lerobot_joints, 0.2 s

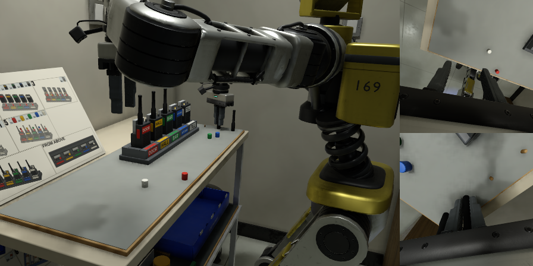R joints 96 55 -117 84 -84 68 -43, 483 -349 842, 0 0 -100, 94 -34 0, 14. L joints 101 77 -82 118 -78 106 62, 350 336 1039, 0 0 -100, 33 -94 0, 54. Torso joints 393. Base. Camera -120 833 1180, 48 -83 -28, -86 -51 4
{"right_j1.pos": 95.8, "right_j2.pos": 54.8, "right_j3.pos": -117.2, "right_j4.pos": 84.0, "right_j5.pos": -83.8, "right_j6.pos": 67.9, "right_j7.pos": -43.1, "right_grip.pos": 13, "left_j1.pos": 101.1, "left_j2.pos": 77.3, "left_j3.pos": -81.7, "left_j4.pos": 117.8, "left_j5.pos": -78.5, "left_j6.pos": 105.5, "left_j7.pos": 61.8, "left_grip.pos": 49, "t1.pos": 392.9, "forward.pos": 0.0, "left.pos": 0.0, "turn_left.pos": 0.0}

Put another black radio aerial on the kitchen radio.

{"right_j1.pos": 95.8, "right_j2.pos": 54.9, "right_j3.pos": -117.2, "right_j4.pos": 84.2, "right_j5.pos": -83.9, "right_j6.pos": 67.9, "right_j7.pos": -43.0, "right_grip.pos": 0, "left_j1.pos": 101.1, "left_j2.pos": 77.3, "left_j3.pos": -81.7, "left_j4.pos": 117.8, "left_j5.pos": -78.5, "left_j6.pos": 105.5, "left_j7.pos": 61.8, "left_grip.pos": 49, "t1.pos": 392.9, "forward.pos": 0.0, "left.pos": 0.0, "turn_left.pos": 0.0}
